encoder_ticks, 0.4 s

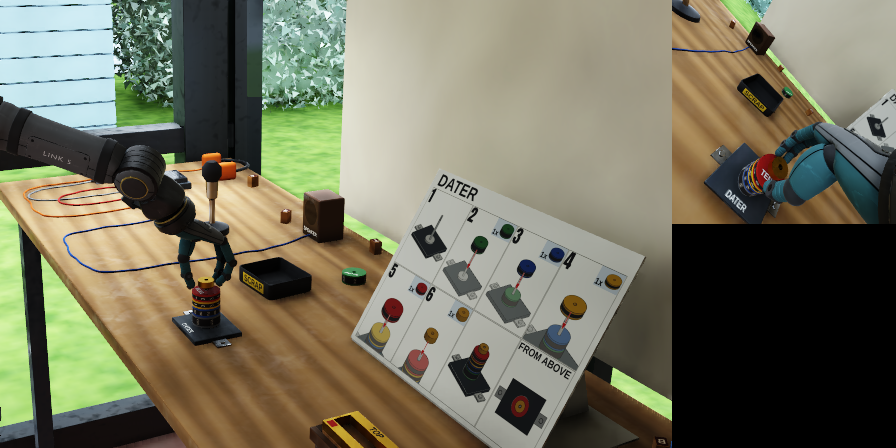R joints 52 10 10 100 23 41 -42, 442 -271 885, -1 1 -100, 97 -25 -1, 32, tips 12 17 104, 20 61 105, 5 62 105. Torso joints 370. Base. Camera -382 -1380 1459, 67 67 -33, 71 -70 4
2640,2156,2164,3182,2308,2512,1576,32,12,17,104,20,61,105,5,62,105,370,0,0,2048

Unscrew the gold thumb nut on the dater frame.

2409,2133,2071,3210,1726,2519,2589,33,12,17,104,20,61,105,5,62,105,370,0,0,2048
